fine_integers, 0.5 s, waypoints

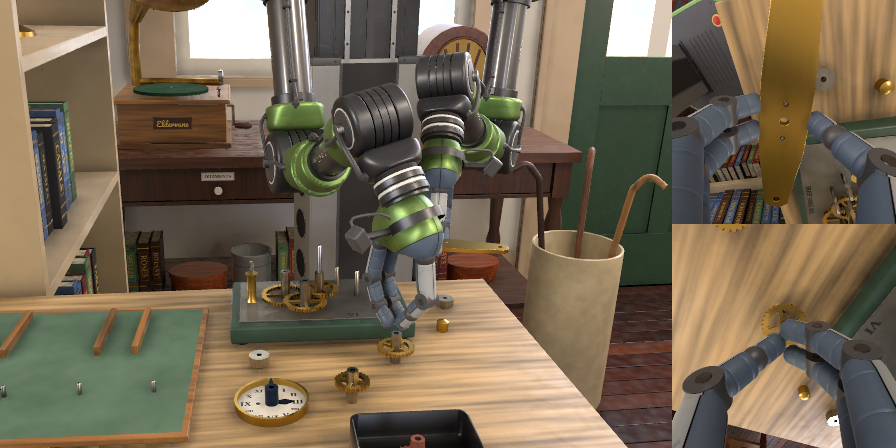R 566 -216 65, -6 -2 -100, -93 -37 6, 0, tips 0 -7 145, 12 6 146, -12 6 147. L 398 -79 88, -2 2 -100, 88 -47 -3, 32, tips 0 25 145, 12 -24 146, -12 -24 146. Base. Camera 1266 -558 441, -89 33 -32, 34 94 2
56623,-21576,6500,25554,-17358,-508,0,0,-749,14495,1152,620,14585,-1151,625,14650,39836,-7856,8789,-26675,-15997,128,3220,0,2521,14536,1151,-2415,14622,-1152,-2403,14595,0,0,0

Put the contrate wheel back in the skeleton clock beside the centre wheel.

56642,-21351,6464,25552,-17359,-506,1301,0,-1585,14574,1151,1331,14648,-1152,1348,14633,39827,-7857,8896,-26677,-15998,122,1737,0,639,13855,1152,-850,14136,-1151,-861,14083,13,3,5
